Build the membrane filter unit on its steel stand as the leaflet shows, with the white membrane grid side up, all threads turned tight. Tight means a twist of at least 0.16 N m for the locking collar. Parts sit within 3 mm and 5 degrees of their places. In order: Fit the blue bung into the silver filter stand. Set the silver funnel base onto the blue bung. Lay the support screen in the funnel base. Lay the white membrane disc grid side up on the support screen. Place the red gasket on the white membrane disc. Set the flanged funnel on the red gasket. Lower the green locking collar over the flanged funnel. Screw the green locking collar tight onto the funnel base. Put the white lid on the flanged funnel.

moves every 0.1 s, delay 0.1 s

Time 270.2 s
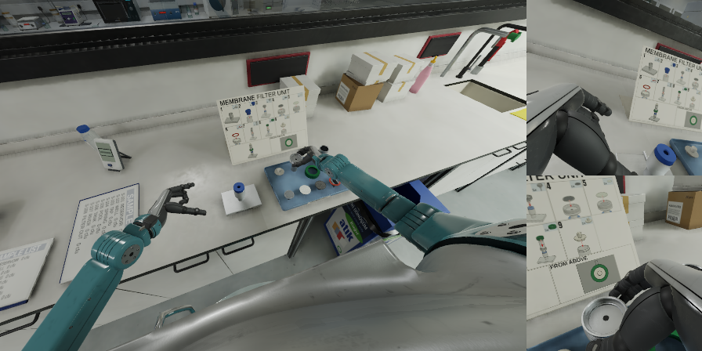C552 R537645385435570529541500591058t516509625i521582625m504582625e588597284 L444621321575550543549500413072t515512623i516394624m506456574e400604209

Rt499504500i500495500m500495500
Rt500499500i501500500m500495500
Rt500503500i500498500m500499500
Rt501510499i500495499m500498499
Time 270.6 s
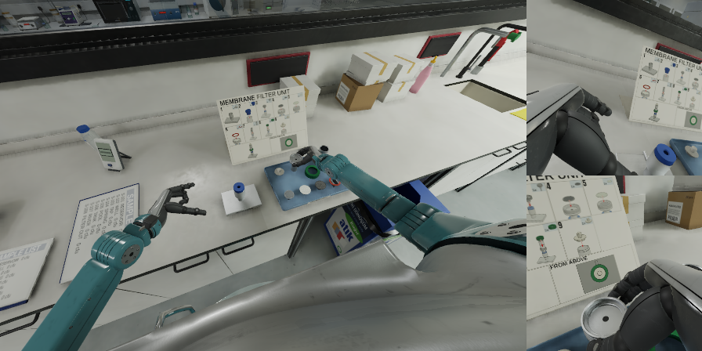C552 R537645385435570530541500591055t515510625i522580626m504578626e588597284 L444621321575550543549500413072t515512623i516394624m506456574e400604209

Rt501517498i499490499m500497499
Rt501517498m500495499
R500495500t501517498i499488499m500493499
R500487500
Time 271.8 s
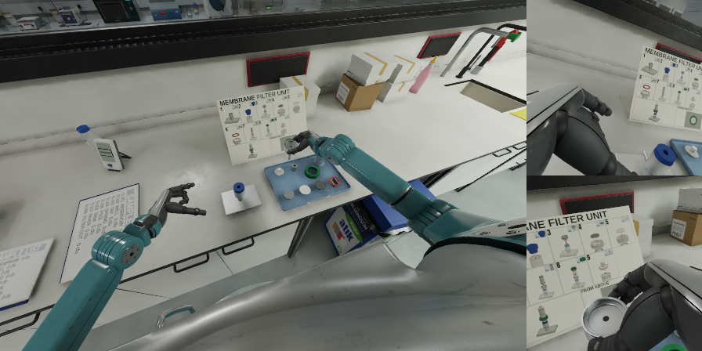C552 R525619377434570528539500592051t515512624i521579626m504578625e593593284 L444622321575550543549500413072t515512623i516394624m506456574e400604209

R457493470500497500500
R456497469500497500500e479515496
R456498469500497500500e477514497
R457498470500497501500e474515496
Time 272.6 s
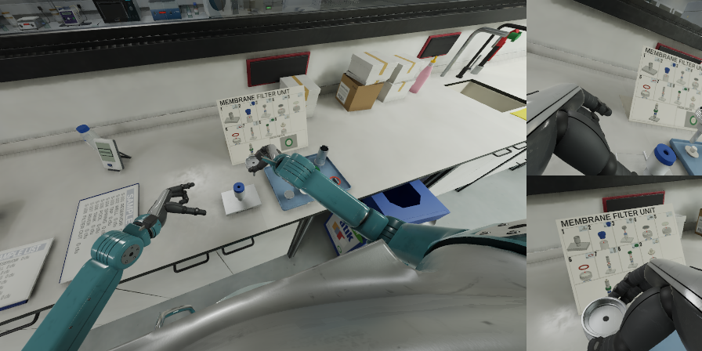C552 R488615352432570523532500595051t515512624i521579626m504578625e574605280 L444621321575550543549500413072t515512623i516394624m506456574e400604209

R469498478499497500500
R478498484
R488500491
R495500496
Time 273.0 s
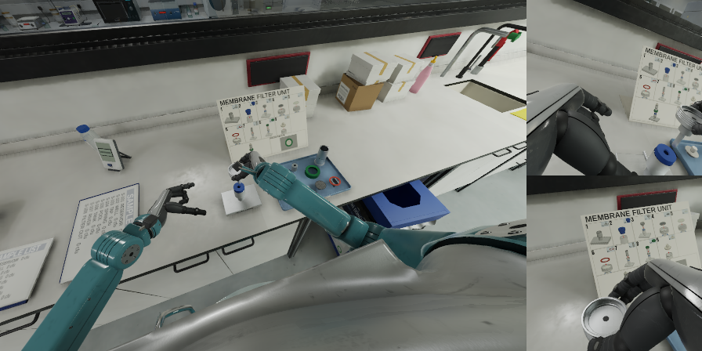C552 R476614343432570520529500596051t515512624i521579626m504578625e563608279 L444621321575550543549500413072t515512623i516394624m506456574e401604209

hold
hold
R501500501
R501504502
R501509503
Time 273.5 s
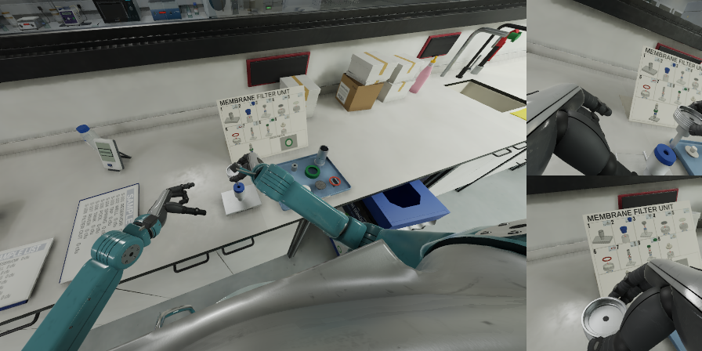C552 R476614343432570520529501596051t515512624i521579626m504578625e562609278 L444621321575550543549500413072t515512623i516394624m506456574e400604209

R501510502
R500509501
R500509500
R500508500
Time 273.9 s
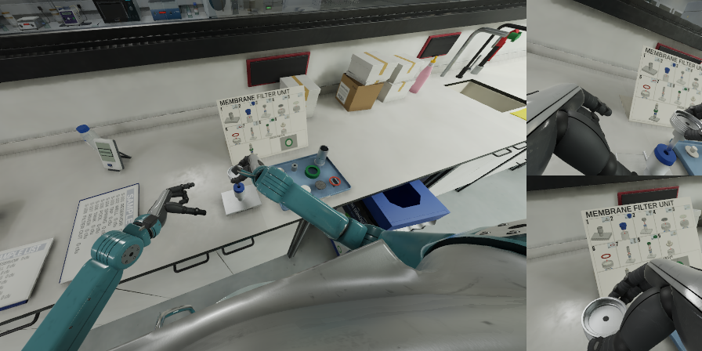C552 R476618344432570520529500596051t515512624i521579626m504578625e563609277 L444621321575550543549500413072t515512623i516394624m506456574e400604209

R501507500
R501508500
R500511500e504500498
R500514500
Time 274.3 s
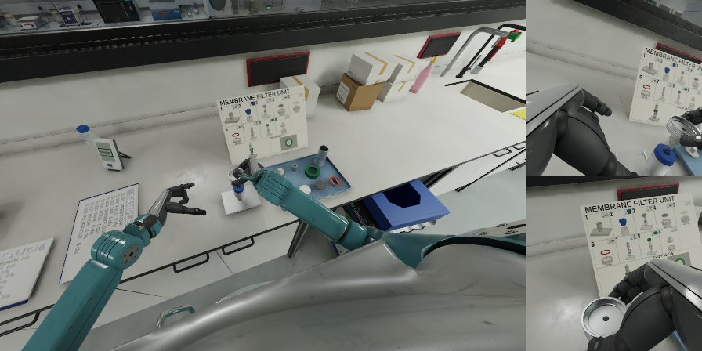C552 R476622344432570520528501596051t515512624i521579626m504578625e563609276 L444621321575550543549500413072t515512623i516394624m506456574e400604209

R500515500
R500514500
R500511500
R500507500
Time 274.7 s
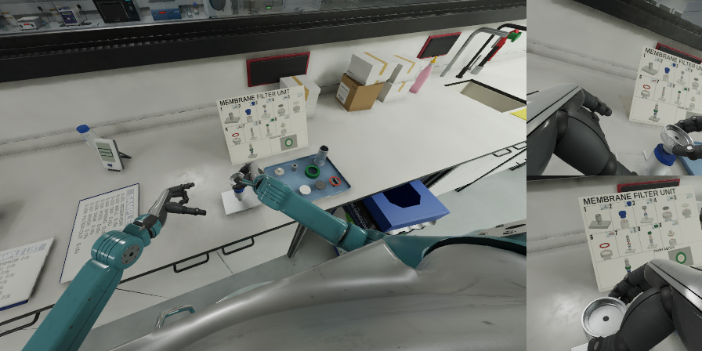C552 R476628344432570520528501596051t515512624i521579626m504578625e564610274 L444621321575550543549500413072t515512623i516394624m506456574e400604209

R501504500
hold
R500501500500500500500
R500501500
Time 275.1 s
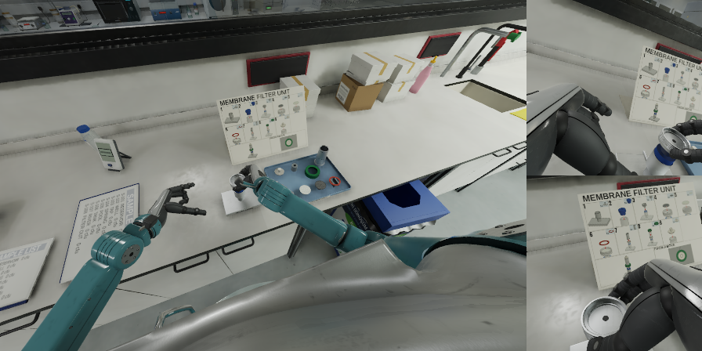C552 R476630344431570520528500596051t516512624i521578626m504578625e564610274 L444621321575550543549500413072t515512623i516394624m506456574e400604209

Rt499513499i500492499m500495499
Rt500504500i500497500m500498500
Rt500499500i500501500m500501500
Rt500499500m500502500
Rt500499500i500502500m500502500
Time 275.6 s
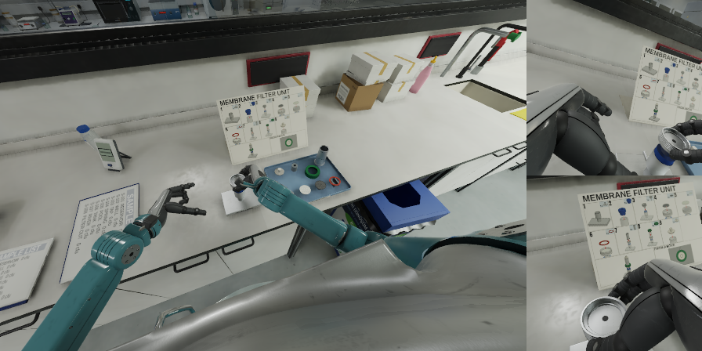C552 R476630344431570520528500596054t516510625i521580626m504579626e564610273 L444621321575550543549500413072t515512623i516394624m506456574e400604209

Rt500498500i500502500m500503500
Rt500495500i500507500m500507500
Rt500490500i500511500m500512500
Rt499486500i500515500m500515500
Ri500512500m500513500
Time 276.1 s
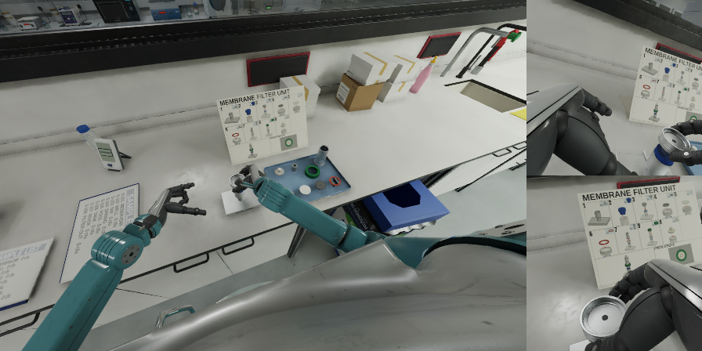C552 R476630344432570520528500596067t516505625i521587626m504587626e564610273 L444621321575550543549500413072t515512623i516394624m506456574e400604209

hold
hold
hold
R500499500
R500498500
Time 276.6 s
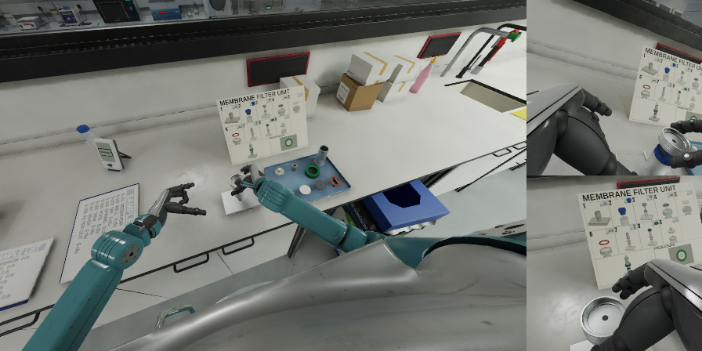C552 R476630344431570520528500596091t515494625i521599626m504599626e564610273 L444621321575550543549500413072t515512623i516394624m506456574e400604209

R500496500
R501492500
R506485501
R513479502
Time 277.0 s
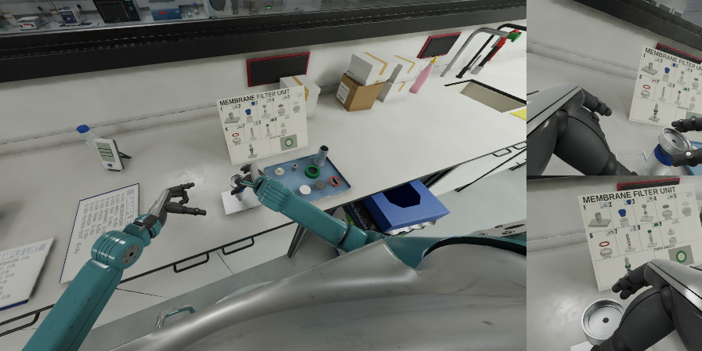C552 R476628344431570520528500596091t515494625i521599626m504599626e564610274 L444621321575550543549500413072t515512623i516394624m506456574e400604209

R524480504e522493507
R532485505e530491506
R529491505e527492503
R520494504e519494501
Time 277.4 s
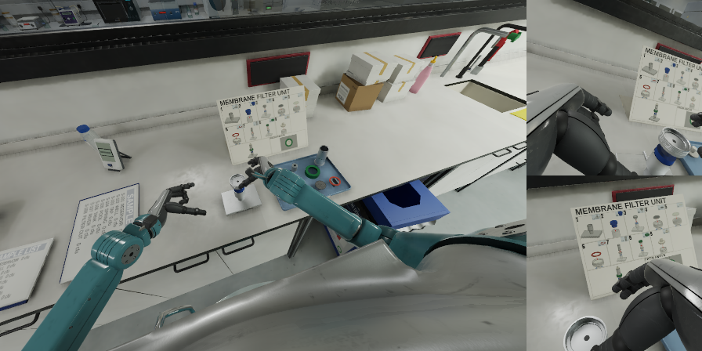C552 R485620345432570520529500596091t515494625i521599626m504599626e572607276 L444621321575550543549500413072t515512623i516394624m506456574e400604209

R510497502
hold
hold
hold
